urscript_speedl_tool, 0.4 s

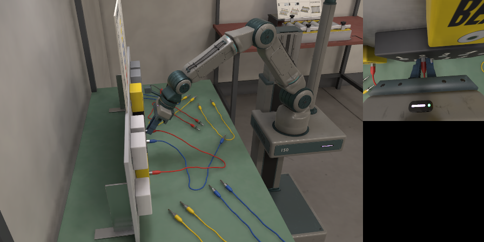R -138 671 1044, -54 84 -9, -15 1 99, 13. Base. Camera 821, -1 52 85, 100 2 0

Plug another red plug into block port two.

speedl(in_tool([0.000, 0.000, 0.000, 0.00, 0.00, 0.00]), a=5)
rq_move(255)
set_base([0.000, 0.000, 0.000])
